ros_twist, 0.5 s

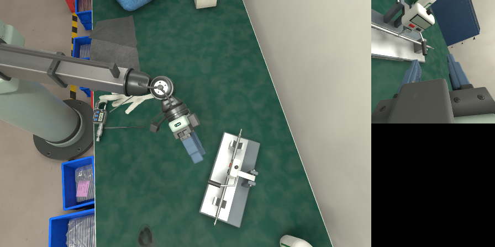R 554 872 165, 88 32 -36, 44 -24 86, 52. Camera 685 824 781, -35 4 -93, 17 99 -2

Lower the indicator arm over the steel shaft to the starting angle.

twist: {linear: {x: -0.038, y: -0.012, z: 0.055}, angular: {x: 0.00, y: 0.00, z: 0.00}}
gripper: {position: 0.094}
